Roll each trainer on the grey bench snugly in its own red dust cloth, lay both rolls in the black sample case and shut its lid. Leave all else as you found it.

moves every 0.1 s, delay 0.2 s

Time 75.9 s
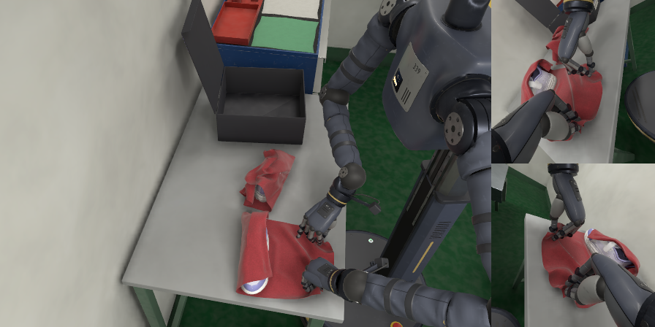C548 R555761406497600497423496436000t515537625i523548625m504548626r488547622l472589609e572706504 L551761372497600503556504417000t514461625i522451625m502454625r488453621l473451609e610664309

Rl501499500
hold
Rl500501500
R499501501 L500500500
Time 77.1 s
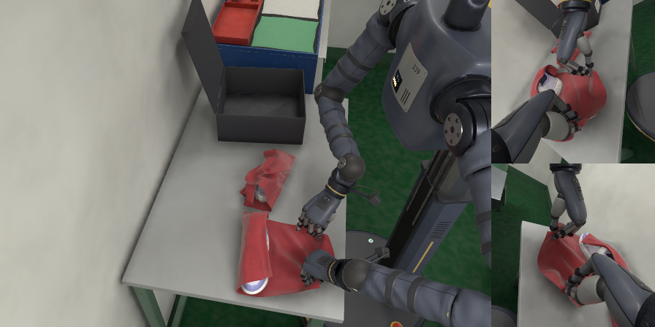C548 R552749407499600499423499436000t515538625i522548625m507548626r488547622l472587610e566703504 L548748373499600501556502417000t514461625i522451625m502454625r488453621l473451609e609657306

R497492501 L497492501
hold
L500500500
R500501500
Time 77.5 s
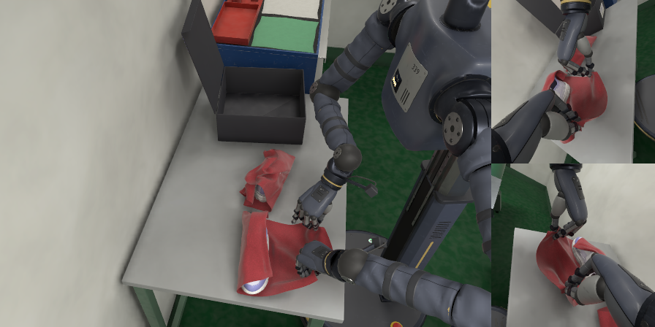C548 R549743407500600499423499436000t515538625i522548625m507548626r488547622l472587610e564702504 L546742373499600501556502417000t514461625i522451625m502454625r488453621l473451609e609655306

hold
hold
hold
R500501500
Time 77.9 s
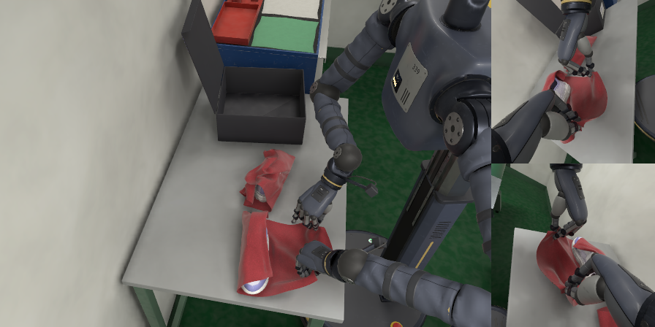C548 R549743407500600499423499436000t515538625i522548625m507548626r488547622l472587610e564702504 L546742373499600501556502417000t514461625i522451625m502454625r488453621l473451609e609655306

hold
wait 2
R494494501 L494494501
R488488502 L487487502
R481482503 L480482503
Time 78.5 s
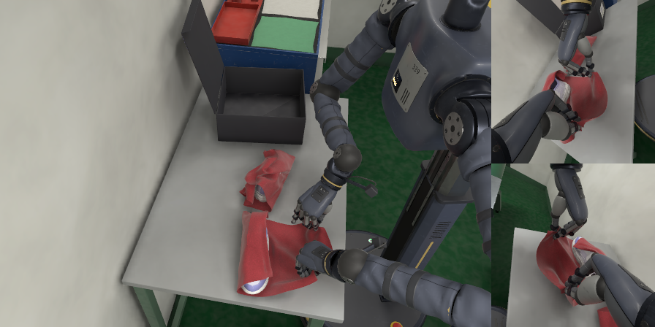C548 R549743407500600499423499436000t515538625i522548625m507548626r488547622l472587610e564702504 L546742373499600501556502417000t514461625i522451625m502454625r488453621l473451609e609655306

R475479504 L475479504
R471480504 L471478504
R469482504e481486502 L469481504500500499500
R468485504e481485502 L466485504
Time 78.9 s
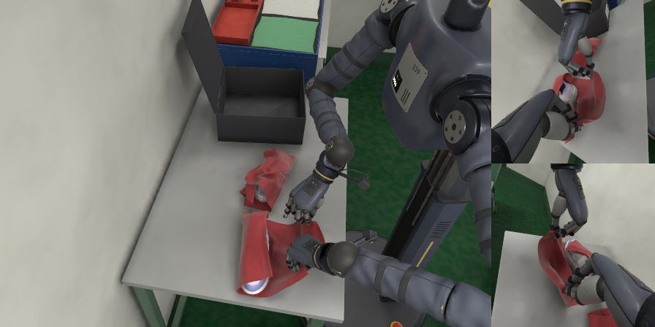C548 R540735408500600499423499436000t515538625i522548625m507548626r488547622l472587610e558698505 L536734375499600501556502417000t514461625i522451625m502454625r488453621l473451609e605657307

R466488504 L464488504
R465493504 L464492505
R465497505 L464497505
R467500505 L464502505
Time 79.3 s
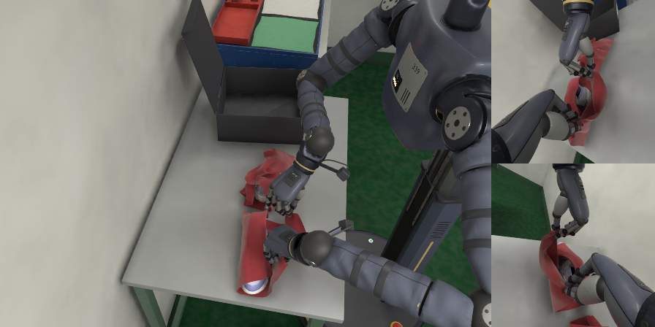C548 R526729410500600499423499436000t515538625i522548625m507548626r488547622l472587610e551692507 L522728376500600501556501417000t514461625i522451625m502454625r488453621l473451609e596666311

R470503504 L465506504
R475507503500500500500 L467511504499500501500
R480510502 L470515504
R485510501 L476519503
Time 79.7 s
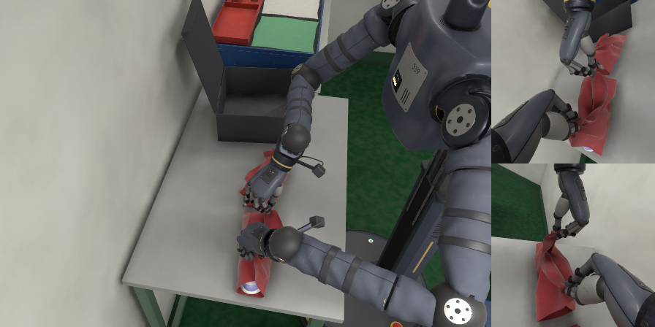C548 R512730412500600499423500436000t515538625i522548625m507548626r488547622l472587610e548689507 L506730378500600501556501417000t514461625i522451625m502454625r488453621l473451609e585674319

R489510501 L481522502
R492509501 L486523502
R495507501 L491521502
R497505501 L495517501
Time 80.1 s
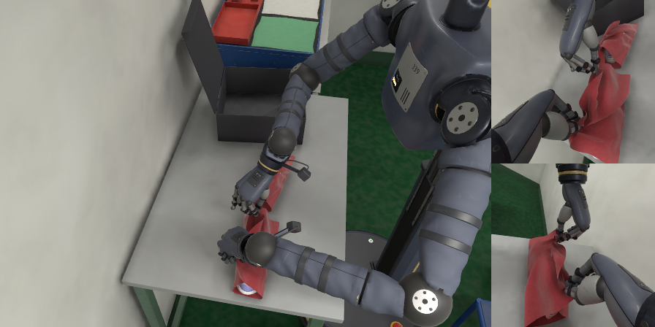C548 R506734413500600500423500436000t515538625i522548625m507548626r488547622l472587610e547689506 L496738380500600501555501417000t514461625i522451625m502454625r488453621l473451609e578679326

L497513500
R500502501501500500500 L499508500
L500504500
L500502500
